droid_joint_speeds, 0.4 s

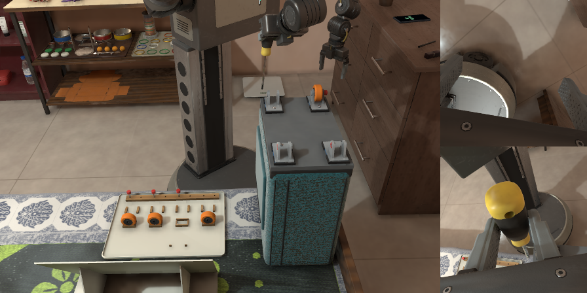R joints 123 17 -123 95 -59 84 -165, 393 -117 1094, -78 23 -58, 36 93 -11, 33. L joints 55 96 -123 122 -25 -26 11, 131 525 673, 0 -1 -100, 100 4 0, 110. Torso joints 674. Base. Camera 1153 -831 1521, -65 46 -61, 60 80 -4

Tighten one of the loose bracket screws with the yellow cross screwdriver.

[-0.08, -0.29, -0.67, -0.49, 0.97, 0.45, 0.01, 1.00, 0.00, 0.01, 0.00, 0.00, 0.01, 0.00, -0.01, 0.00, -0.002, 0.000, 0.000, 0.000]
